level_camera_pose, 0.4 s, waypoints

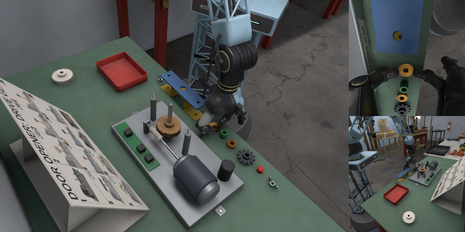R 179 671 552, 0 100 0, 79 0 61, 31, tips 0 -30 158, 30 95 177, 0 24 160, -30 94 176. Camera 676, 5 75 66, 100 -7 0
R545668388500600500579500561031t500500500i500500500m500500500r500500500

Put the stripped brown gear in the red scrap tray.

R545666388500600500579500561043t500496500i500519489m500507500r500517491
